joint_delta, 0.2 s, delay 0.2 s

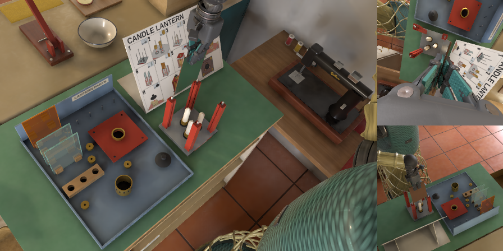R joints 138 49 49 115 -60 -75 -30, 645 -229 348, -1 7 -100, 99 -15 -2, 3. Torso joints 725. Base. Camera 356 394 1056, 19 -50 -85, -79 -59 17

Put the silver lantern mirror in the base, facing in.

R496498497502496508503497 B500500500
